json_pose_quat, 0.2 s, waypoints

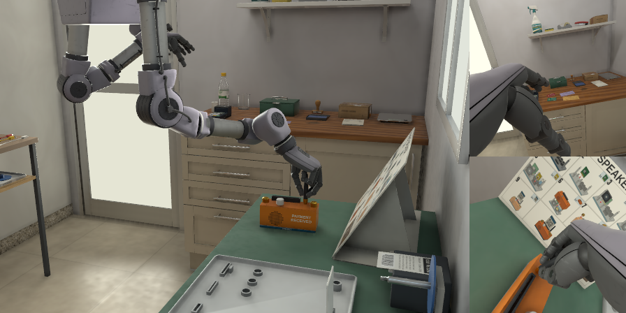R 414 -358 105, -1 1 -100, 73 -68 -1, 4, tips 15 36 124, 21 55 125, 5 56 125, -12 42 56, -28 39 51. L 438 332 452, 62 -12 -77, -64 -66 -41, 96, tips 15 13 123, 26 -106 124, 5 -107 125, -16 -106 122, -40 -102 103. Base. Camera -487 -1280 550, 56 79 -26, 81 -58 -1
{"right": {"position": [0.414, -0.358, 0.105], "rotation": [0.004, -0.917, -0.400, 0.002], "gripper": 0.004, "thumb": [0.015, 0.036, 0.124], "index": [0.021, 0.055, 0.125], "middle": [0.005, 0.056, 0.125], "ring": [-0.012, 0.042, 0.056], "little": [-0.028, 0.039, 0.051]}, "left": {"position": [0.438, 0.332, 0.452], "rotation": [0.084, -0.849, 0.407, -0.326], "gripper": 0.096, "thumb": [0.015, 0.013, 0.123], "index": [0.026, -0.106, 0.124], "middle": [0.005, -0.107, 0.125], "ring": [-0.016, -0.106, 0.122], "little": [-0.040, -0.102, 0.103]}, "base": [0.000, 0.000, 0.000]}

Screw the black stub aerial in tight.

{"right": {"position": [0.415, -0.359, 0.103], "rotation": [0.000, -0.986, -0.166, 0.001], "gripper": 0.000, "thumb": [0.017, 0.055, 0.117], "index": [0.020, 0.046, 0.121], "middle": [0.005, 0.047, 0.121], "little": [-0.027, 0.039, 0.052]}, "left": {"index": [0.026, -0.105, 0.124]}}
